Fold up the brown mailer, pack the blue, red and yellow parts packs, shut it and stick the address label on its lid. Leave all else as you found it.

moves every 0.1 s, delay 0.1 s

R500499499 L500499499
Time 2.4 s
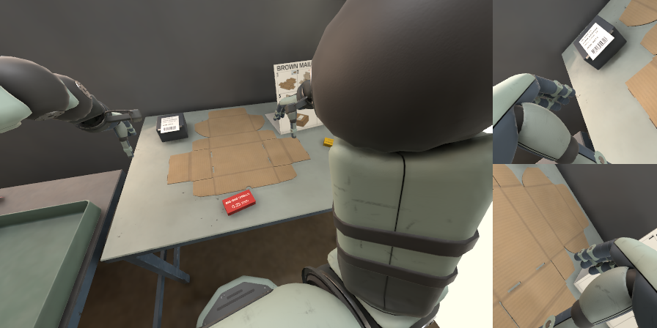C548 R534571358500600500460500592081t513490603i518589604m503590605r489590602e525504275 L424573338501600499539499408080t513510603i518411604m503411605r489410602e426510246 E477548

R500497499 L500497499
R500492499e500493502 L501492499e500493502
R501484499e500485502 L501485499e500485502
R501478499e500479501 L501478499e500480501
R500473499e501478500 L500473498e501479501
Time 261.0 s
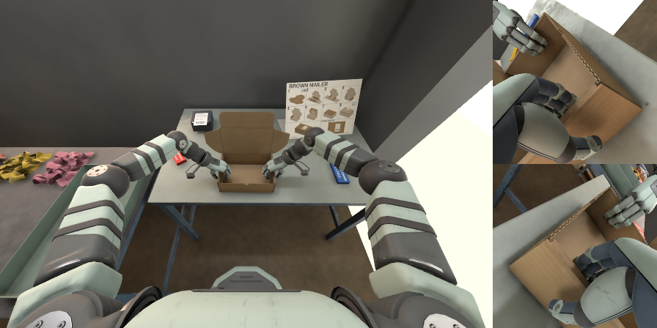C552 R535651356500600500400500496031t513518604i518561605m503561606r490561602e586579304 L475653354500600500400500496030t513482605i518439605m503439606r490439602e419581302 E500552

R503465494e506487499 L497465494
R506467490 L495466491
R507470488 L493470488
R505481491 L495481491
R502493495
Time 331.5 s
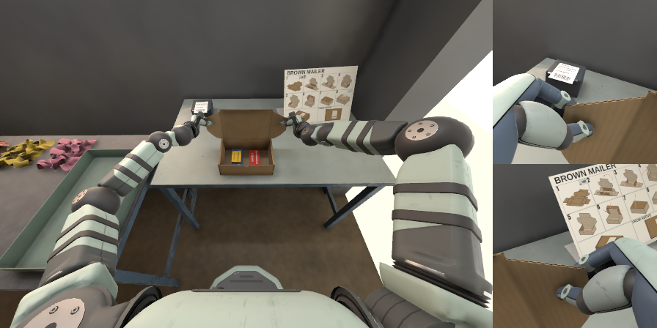C552 R545611400435551556566501575000t512534604i518543605m502545606r489549602e584547302 L464612399565551557567499425000t512467604i518457605m503454605r489452604e410594294 E500552

R497500487500518500500 L504499487501481500500
R495499485501517501500 L506499486501482500500
R491499484502515501500 L509499485502484499500t506469484i498515492r501510496
R488499484503513502500 L512499485503487498500
R485499486504509503500m500486491r500493497 L515499487504491498500
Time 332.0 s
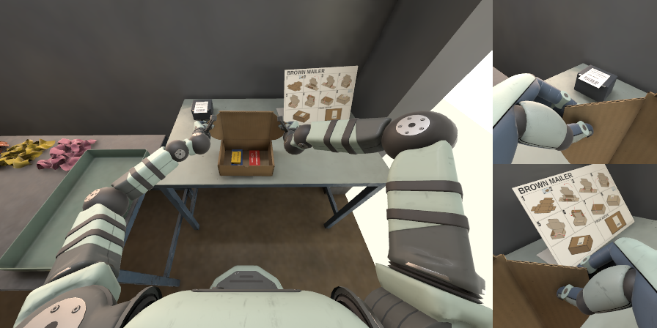C552 R543611394454548574585500553000t512535604i516544605m505545606r490550602e578546303 L467612393544549575586499449000t512466604i518457605m503454605r489452604e413597295 E500552

R483499488504506503500 L517499489504494497500
R481499491503505502500 L519499491504495497500i498517491r501507497
R480500493503505502500i501483492m502489494r500498500 L520499493504496498500
R479500495504504503500 L521499496504496498500i498519490r500503499
R480500497504503503500 L520499498504497498500
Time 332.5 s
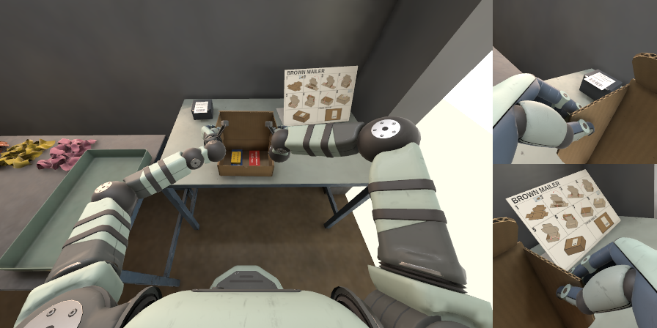C552 R535611390462542583591500542000t513534604i516545605m501544605r490544600e570551307 L474613389536542583592499460000t514466605i517456605m503457604r490458601e418595299 E500552

R484499498 L516498499i499520489m501506497r500500501
Rt504528485i501481490r500498500 L512498499t503471484i499519490
L510498498501503499500
R492499498500498502500t502527486i500479490 L510498498
R492499498 Lt502473485i498521489m501509496r500502499
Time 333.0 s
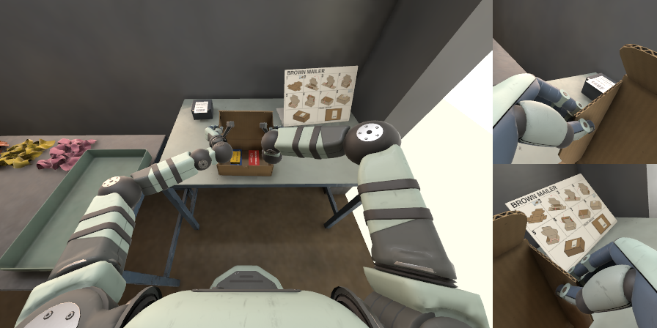C552 R533611389465540585592499538000t514535604i516547605m501545605r489543601e565555308 L476613389532540586594500465000t515465604i518453606m503454604r490458602e422593301 E500552

Ri499480491r501498499
R492499497i499481491 L509498498
R491501491500498502500 L508501493500506499500
R490503485500499502500 L507503487500507499500
R488505482500499502500t501526486i500479490m503487494 L506506483t500473485i498521490
